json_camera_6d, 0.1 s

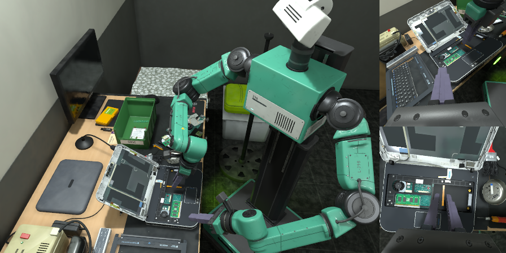R -57 222 1099, -35 66 66, 11 -67 73, 17. L 12 306 934, -72 15 68, 58 -41 70, 0. Camera 963, 1 -73 -68
{"right": {"position": [-0.057, 0.222, 1.099], "rotation": [-0.930, -0.330, -0.162, 0.112, -0.674, 0.731], "gripper": 0.017}, "left": {"position": [0.012, 0.306, 0.934], "rotation": [-0.383, -0.899, -0.214, 0.577, -0.413, 0.704], "gripper": 0.000}}

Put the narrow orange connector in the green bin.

{"right": {"position": [-0.060, 0.231, 1.109], "rotation": [-0.932, -0.315, -0.178, 0.088, -0.675, 0.732], "gripper": 0.020}, "left": {"position": [0.011, 0.306, 0.934], "rotation": [-0.383, -0.899, -0.214, 0.577, -0.413, 0.704], "gripper": 0.000}}
